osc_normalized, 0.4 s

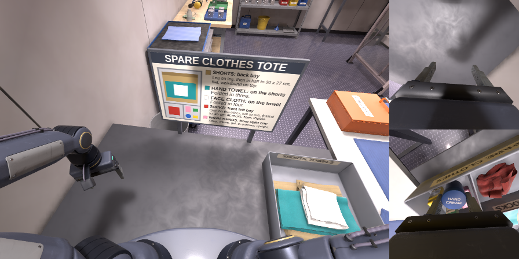R -26 -520 105, 12 -6 -99, 48 88 0, 55. L 307 300 231, 0 0 -100, -34 94 0, 89. Base. Head 0 49. Camera 49 -1 785, 66 0 -75, 0 -100 0

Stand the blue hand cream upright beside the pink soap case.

[-0.001, -0.001, -0.281, 0.000, 0.000, 0.000, 0.07, 0.000, -0.002, 0.001, 0.000, 0.000, 0.000, -0.61, 0.000, 0.000, 0.000, 0.000, 0.000]
